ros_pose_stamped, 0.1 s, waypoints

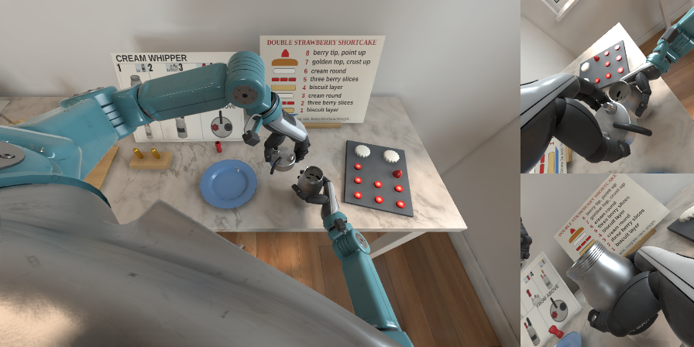R 436 100 84, 3 100 -4, 100 -3 0, 33, tips 16 21 122, 21 74 123, 4 64 123. L 397 150 213, -10 10 -99, -66 74 14, 56, tips 15 -13 124, 24 -84 125, 6 -84 125. Base. Head 30 57. Camera 89 35 637, 47 27 -84, 50 -87 0
right_pose: {position: {x: 0.4358, y: 0.0998, z: 0.0837}, orientation: {x: -0.517, y: -0.502, z: -0.496, w: 0.485}}
right_gripper: {position: 0.0333}
right_thumb: {thumb_x: 0.0158, thumb_y: 0.0209, thumb_z: 0.1219}
right_index: {index_x: 0.0209, index_y: 0.0744, index_z: 0.1235}
right_middle: {middle_x: 0.0040, middle_y: 0.0641, middle_z: 0.1234}
left_pose: {position: {x: 0.3969, y: 0.1501, z: 0.2128}, orientation: {x: 0.353, y: -0.933, z: -0.062, w: 0.028}}
left_gripper: {position: 0.0558}
left_thumb: {thumb_x: 0.0152, thumb_y: -0.0128, thumb_z: 0.1244}
left_index: {index_x: 0.0239, index_y: -0.0836, index_z: 0.1252}
left_middle: {middle_x: 0.0056, middle_y: -0.0836, middle_z: 0.1251}
base: {forward: 0.0000, left: 0.0000, turn_left: 0.000}
head: {pan: 0.525, tilt: 0.996}

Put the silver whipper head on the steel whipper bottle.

right_pose: {position: {x: 0.4358, y: 0.1005, z: 0.0833}, orientation: {x: -0.514, y: -0.502, z: -0.498, w: 0.485}}
right_gripper: {position: 0.0186}
right_thumb: {thumb_x: 0.0174, thumb_y: 0.0519, thumb_z: 0.1139}
right_index: {index_x: 0.0207, index_y: 0.0577, index_z: 0.1205}
right_middle: {middle_x: 0.0049, middle_y: 0.0495, middle_z: 0.1176}
left_pose: {position: {x: 0.4303, y: 0.0776, z: 0.1997}, orientation: {x: 0.320, y: -0.945, z: -0.065, w: 0.023}}
left_gripper: {position: 0.0416}
left_thumb: {thumb_x: 0.0185, thumb_y: -0.0552, thumb_z: 0.1112}
left_index: {index_x: 0.0219, index_y: -0.0599, index_z: 0.1213}
left_middle: {middle_x: 0.0054, middle_y: -0.0599, middle_z: 0.1191}
base: {forward: -0.0001, left: 0.0000, turn_left: 0.000}
head: {pan: 0.516, tilt: 0.994}
